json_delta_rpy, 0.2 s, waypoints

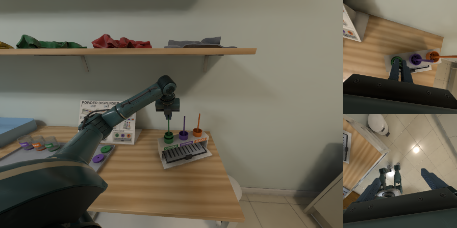R 404 -255 497, 0 0 -100, 0 -100 0, 110. L 543 367 263, 36 22 -91, 54 -84 1, 7. Base. Head 34 27. Camera 105 51 552, 74 50 -45, 56 -83 0

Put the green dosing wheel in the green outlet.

{"right": {"position": {"x": 0.1, "y": 0.2, "z": 0.2}}, "left": {"position": {"x": -0.8, "y": -0.6, "z": -6.0}, "grip": 0.05}, "base": {"forward": -0.1, "left": 0.2, "turn_left": 0.0}}
